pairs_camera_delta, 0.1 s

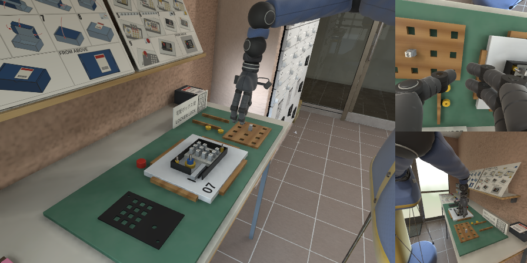R 164 -55 997, -12 91 38, -46 29 -84, 16, tips 0 -20 176, 15 18 178, -15 19 178. Base. Camera 522, 6 -89 -46

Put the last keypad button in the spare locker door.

position x=+34 y=-21 z=+47 rotation rx=-0.7 ry=+15.7 rz=+8.9 thumb thumb_x=+0 thumb_y=+0 thumb_z=+0 index index_x=+0 index_y=+0 index_z=+0 middle middle_x=+0 middle_y=+0 middle_z=+0 | base forward=+0 left=+0 turn_left=+0.0
